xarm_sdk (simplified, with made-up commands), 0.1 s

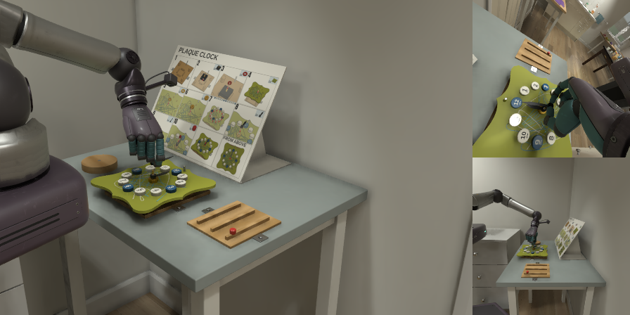R 464 114 73, 0 0 -100, -42 -91 0, 2, tips 18 34 106, 19 57 108, 7 45 63, -10 42 56, -22 42 51. Base. Camera -263 -646 507, 75 55 -37, 59 -81 2
arm.set_servo_cartesian([463.5, 113.6, 73.3, 179.8, 0.1, -24.6])
arm.set_gripper_position(19)
arm.move_thumb(18.0, 34.1, 105.9)
arm.move_index(19.5, 57.4, 107.9)
arm.move_middle(6.6, 45.0, 62.7)
arm.move_ring(-10.5, 42.0, 56.4)
arm.move_little(-21.9, 41.7, 51.1)
base.move(0.0, 0.0, 0.0)

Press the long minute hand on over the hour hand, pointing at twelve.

arm.set_servo_cartesian([463.5, 113.4, 72.6, 179.8, 0.2, -25.6])
arm.set_gripper_position(0)
arm.move_thumb(18.5, 41.7, 101.5)
arm.move_index(20.5, 48.7, 103.1)
arm.move_middle(6.6, 45.1, 62.7)
arm.move_ring(-10.7, 42.2, 56.3)
arm.move_little(-21.4, 41.7, 50.9)
base.move(0.0, -0.2, 0.0)
